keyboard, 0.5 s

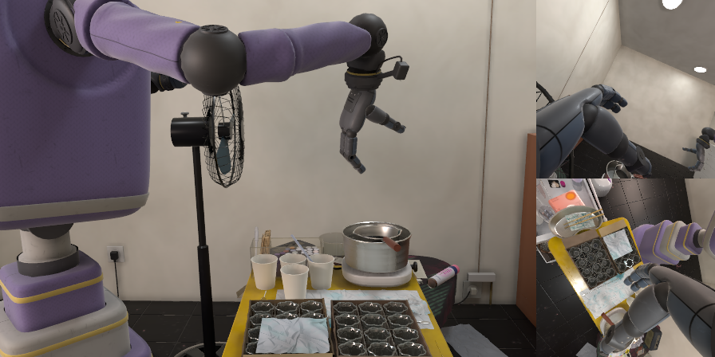R 198 134 900, 58 73 36, -77 64 -7, 83, tips 17 -11 104, 26 92 107, 7 92 107. L -195 -15 1436, 55 20 -81, -80 39 -45, 83, tips 17 11 104, 26 -92 107, 7 -92 107. Camera 535, -1 20 98, 100 4 0

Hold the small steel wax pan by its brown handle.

R> d29 f23 w83 i11 e6 j5
